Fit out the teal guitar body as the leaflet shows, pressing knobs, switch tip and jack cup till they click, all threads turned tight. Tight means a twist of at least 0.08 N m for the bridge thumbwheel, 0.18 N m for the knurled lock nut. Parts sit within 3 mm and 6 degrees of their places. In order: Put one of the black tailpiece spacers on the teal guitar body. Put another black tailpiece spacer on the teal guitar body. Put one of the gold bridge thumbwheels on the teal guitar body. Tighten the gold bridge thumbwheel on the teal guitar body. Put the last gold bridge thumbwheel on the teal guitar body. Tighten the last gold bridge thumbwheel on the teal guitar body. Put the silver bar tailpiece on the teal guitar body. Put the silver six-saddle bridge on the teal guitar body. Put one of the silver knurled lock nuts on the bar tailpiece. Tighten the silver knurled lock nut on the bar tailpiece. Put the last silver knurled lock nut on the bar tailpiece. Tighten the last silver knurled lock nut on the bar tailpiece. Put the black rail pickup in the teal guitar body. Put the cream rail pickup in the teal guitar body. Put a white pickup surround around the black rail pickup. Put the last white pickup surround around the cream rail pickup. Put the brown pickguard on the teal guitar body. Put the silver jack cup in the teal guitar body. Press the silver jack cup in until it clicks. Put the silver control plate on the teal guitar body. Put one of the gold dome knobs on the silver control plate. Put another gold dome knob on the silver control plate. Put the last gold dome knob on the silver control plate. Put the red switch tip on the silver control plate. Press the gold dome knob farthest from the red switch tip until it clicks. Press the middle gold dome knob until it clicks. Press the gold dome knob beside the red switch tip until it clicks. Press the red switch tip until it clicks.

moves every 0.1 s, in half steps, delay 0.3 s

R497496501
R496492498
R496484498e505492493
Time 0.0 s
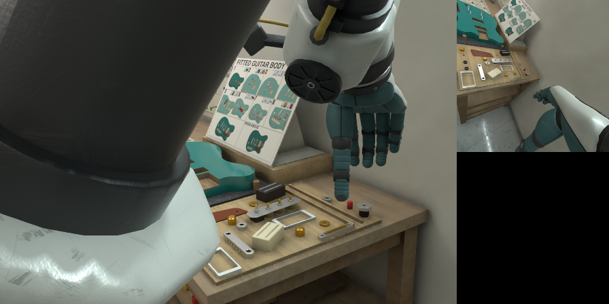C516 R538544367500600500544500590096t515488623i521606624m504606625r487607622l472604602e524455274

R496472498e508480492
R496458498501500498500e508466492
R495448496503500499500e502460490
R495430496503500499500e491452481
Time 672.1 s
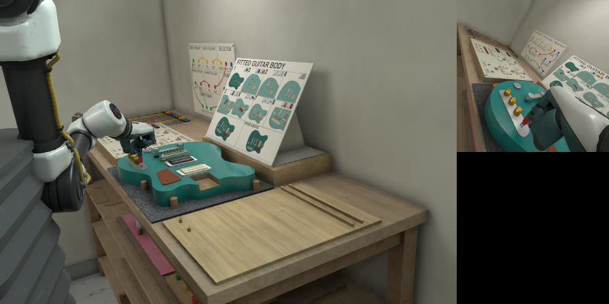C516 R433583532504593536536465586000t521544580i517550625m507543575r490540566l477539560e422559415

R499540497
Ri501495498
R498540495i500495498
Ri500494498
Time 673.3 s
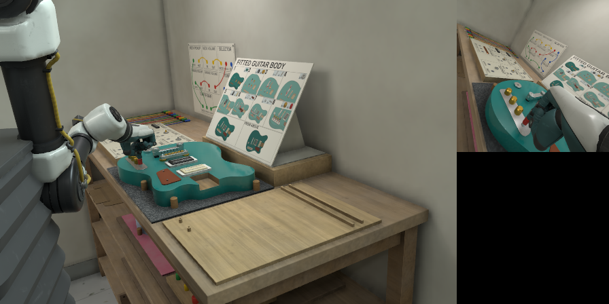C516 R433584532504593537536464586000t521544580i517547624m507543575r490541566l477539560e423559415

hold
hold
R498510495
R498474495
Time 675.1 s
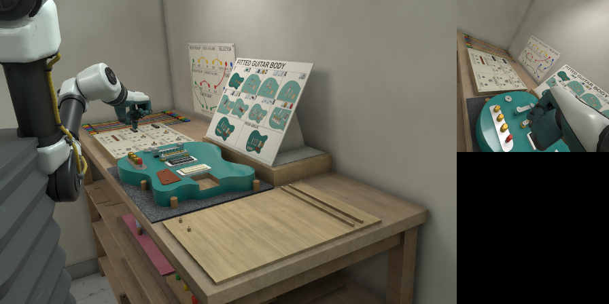C516 R433561532504594534537467587000t521544580i518548625m507543575r490541566l477539560e419556421

hold
Rt500500502i499503501
Rt499498518i498517504m499501511r500499505l500500501
Rt496481538i500537504m498514534r500499523l501497514
Rt495458540i503548500m498544547r498523549l499510539
Rt495448524i504537497m498558537r498560549l495543546
Rt498463507i504524495m500543515r498560530l494566527
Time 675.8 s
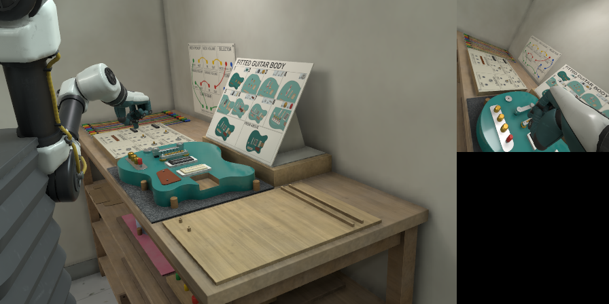C516 R433561532504594534537467587000t521544591i516558627m506543582r490539569l478539560e419556421

Rt499481498i502510497m500525501r500544506l496551506
Rt500493498m500510499r500518498l499527493
Rm500506500l500509495
Rt500498500
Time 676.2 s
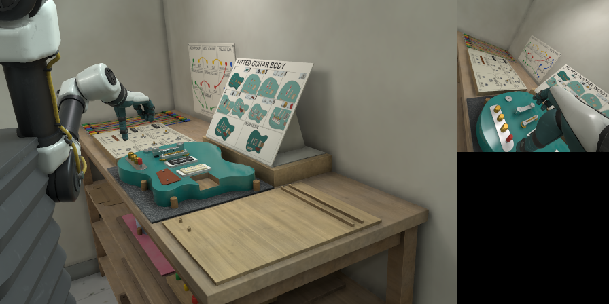C516 R433561532504594534537467587093t515493624i520603625m504598625r488595624l472589609e419556421

hold
hold
B498500500
B491500500
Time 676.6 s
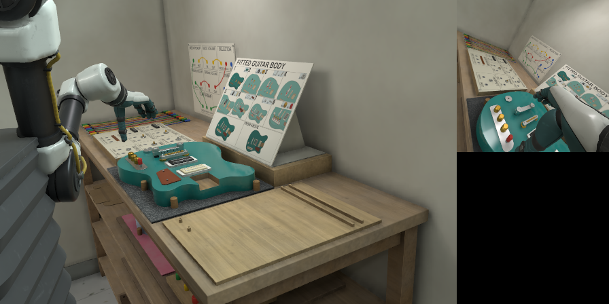C516 R433561532504594534537467587096t515488623i521606624m504606625r488606622l473601604e419556421

B479500500
B466500500
B454500500
B445500500
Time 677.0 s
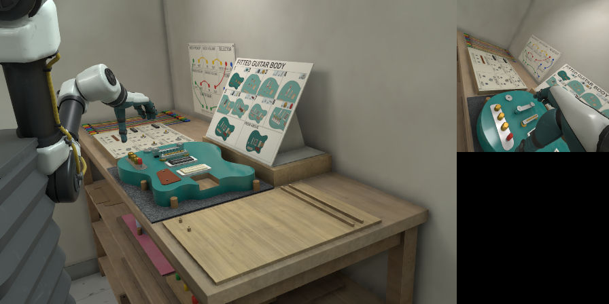C516 R433562530504594534536467587096t515488623i521606624m504606625r488606622l473601604e419556420

B440500500
B437500501
B437500501
B441500500
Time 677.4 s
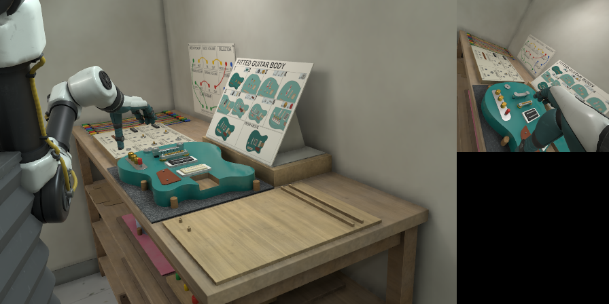C516 R436561508504594534537467587096t515488623i521606624m504606625r488606622l473601604e422557401

B448500500
B458500500
B468500500
B481500500
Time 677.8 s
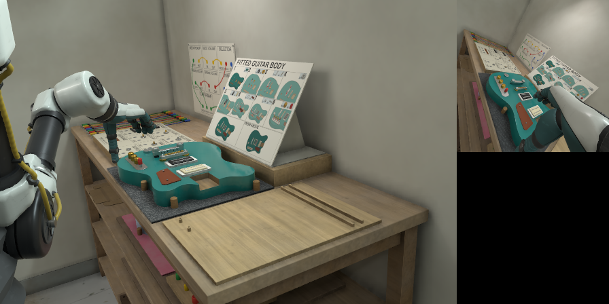C516 R440561479504594534536467587096t515488623i521606624m504606625r488606622l473601604e426556370

hold
hold
hold
hold
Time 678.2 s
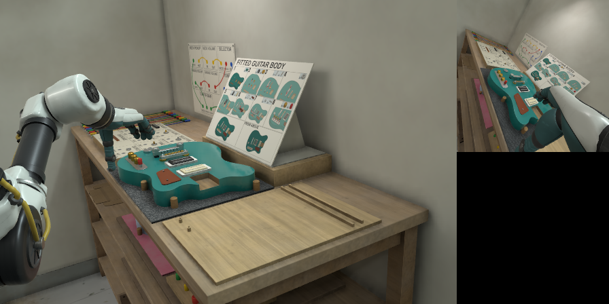C516 R441561470504594534536467587096t515488623i521606624m504606625r488606622l473601604e427556361

hold
hold
hold
hold
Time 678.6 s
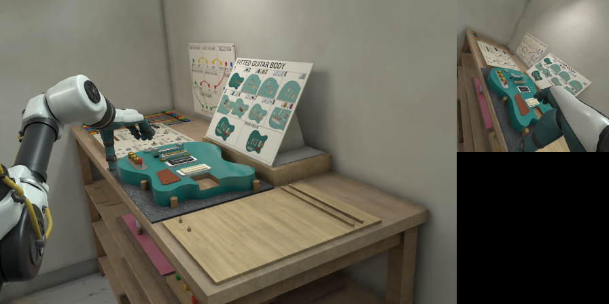C516 R441562472504594534536467587096t515488623i521606624m504606625r488606622l473601604e427556361

hold
hold
hold
hold
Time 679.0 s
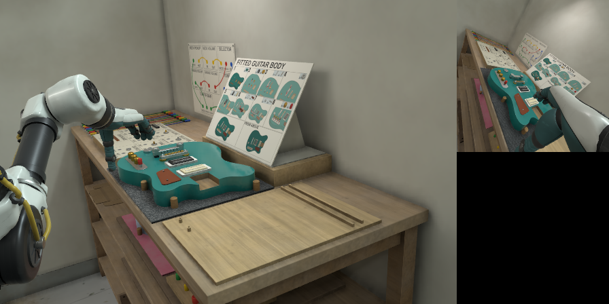C516 R441561471504594534536467587096t515488623i521606624m504606625r488606622l473601604e427556361

hold
hold
hold
hold
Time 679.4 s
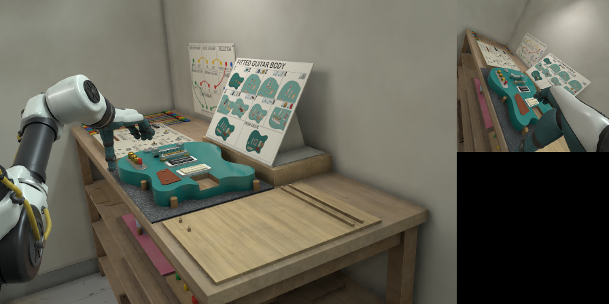C516 R441561471504594534536467587096t515488623i521606624m504606625r488606622l473601604e427556361

hold
hold
hold
hold
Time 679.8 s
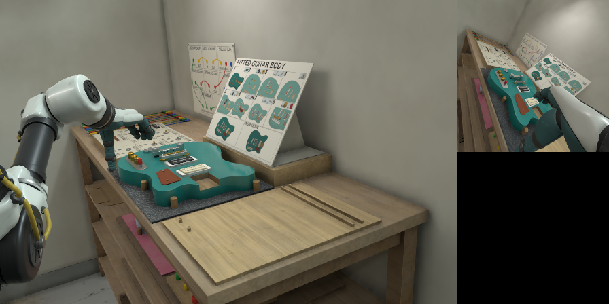C516 R441561471504594534536467587096t515488623i521606624m504606625r488606622l473601604e427556361

hold
hold
hold
hold
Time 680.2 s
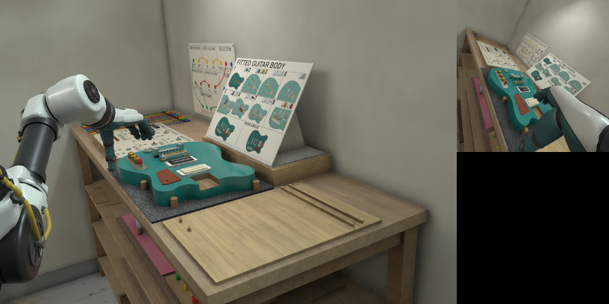C516 R441561471504594534536467587096t515488623i521606624m504606625r488606622l473601604e427556361

done
